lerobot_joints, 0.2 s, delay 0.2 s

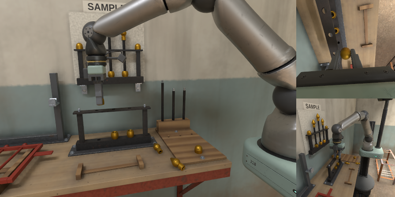R joints 19 36 -7 74 5 71 -24, 593 -244 192, -1 1 -100, 5 100 1, 26. Torso joints 479. Base. Camera 550 364 312, -21 -96 -19, -98 21 -1
{"j1.pos": 19.2, "j2.pos": 36.5, "j3.pos": -7.5, "j4.pos": 73.8, "j5.pos": 4.8, "j6.pos": 70.6, "j7.pos": -24.2, "grip.pos": 23, "t1.pos": 479.4, "forward.pos": 0.0, "left.pos": 0.0, "turn_left.pos": 0.0}

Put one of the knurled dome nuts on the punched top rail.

{"j1.pos": 21.5, "j2.pos": 52.4, "j3.pos": -6.6, "j4.pos": 43.0, "j5.pos": 5.1, "j6.pos": 84.9, "j7.pos": -25.6, "grip.pos": 0, "t1.pos": 479.4, "forward.pos": -0.1, "left.pos": 0.0, "turn_left.pos": 0.0}
